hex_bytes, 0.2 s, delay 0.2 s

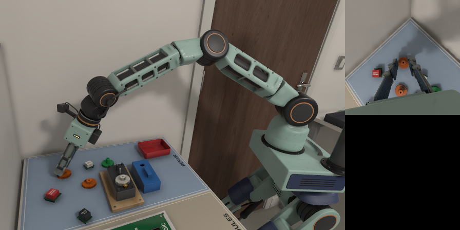R -286 464 593, -44 90 1, 2 0 100, 32. Camera 504, 5 40 92, 99 -11 0

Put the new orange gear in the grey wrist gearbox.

800802807800800800C4C
